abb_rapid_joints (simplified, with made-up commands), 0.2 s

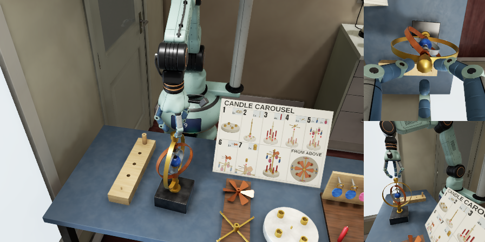R joints -3 18 89 1 70 34, 499 25 1161, -2 1 -100, 85 -53 -2, 35, tips 0 -26 146, 22 13 146, -22 13 145. Torso joints 320. Base. Camera 1247 172 1769, -79 -13 -60, -17 98 1
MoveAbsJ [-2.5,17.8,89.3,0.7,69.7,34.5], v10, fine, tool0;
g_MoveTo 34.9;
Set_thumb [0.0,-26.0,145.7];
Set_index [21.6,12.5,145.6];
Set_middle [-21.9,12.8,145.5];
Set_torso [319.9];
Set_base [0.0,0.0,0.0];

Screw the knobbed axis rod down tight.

MoveAbsJ [-2.5,18.4,91.2,0.7,67.1,34.4], v100, fine, tool0;
g_MoveTo 38.1;
Set_thumb [0.0,-27.0,146.7];
Set_index [23.5,13.1,146.7];
Set_middle [-23.5,13.1,146.6];
Set_base [-0.1,0.0,0.0];
